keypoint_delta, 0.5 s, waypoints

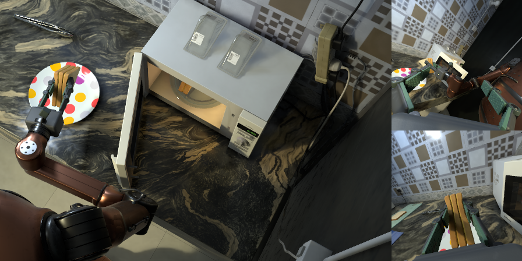R -329 1387 715, 21 17 96, 98 -3 -21, 36. L -597 1213 471, 95 7 30, 31 -32 -90, 138. Camera 1601, 6 92 38, 100 -7 0

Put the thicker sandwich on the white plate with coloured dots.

R452614539518497499508501495 L500500500
